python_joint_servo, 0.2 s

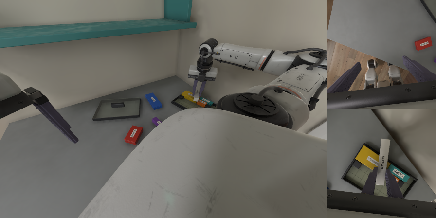R joints 84 122 -85 107 -96 85 63, 198 -658 66, 4 -18 -98, -98 -21 0, 25. L joints 110 6 -79 90 -70 102 -92, 371 -34 225, 0 0 -100, 0 -100 0, 128. Torso joints 331. Base. Head -62 43. Camera 109 -73 456, 35 -65 -68, -88 -47 0
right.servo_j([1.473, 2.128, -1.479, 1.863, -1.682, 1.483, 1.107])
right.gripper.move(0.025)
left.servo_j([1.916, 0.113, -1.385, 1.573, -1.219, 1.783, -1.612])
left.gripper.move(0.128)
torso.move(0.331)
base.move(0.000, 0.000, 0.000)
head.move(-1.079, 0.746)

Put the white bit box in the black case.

right.servo_j([1.482, 2.230, -1.492, 2.004, -1.687, 1.511, 1.291])
right.gripper.move(0.019)
left.servo_j([1.913, 0.114, -1.387, 1.576, -1.222, 1.780, -1.611])
torso.move(0.332)
